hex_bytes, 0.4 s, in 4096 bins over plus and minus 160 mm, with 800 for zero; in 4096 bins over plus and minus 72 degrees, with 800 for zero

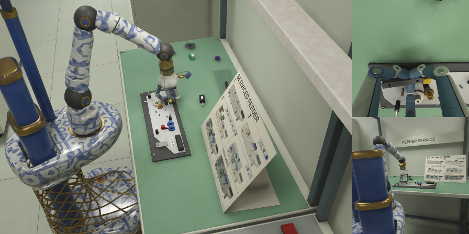R -95 1083 1315, 2 100 -1, -34 0 -94, 6, tips 0 -9 129, 7 0 129, -14 9 129. Base. Camera 1093, -4 67 74, 100 7 0

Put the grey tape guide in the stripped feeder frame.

802803840800800800FFF8008197EA7E67F67E280B8017F9800800800
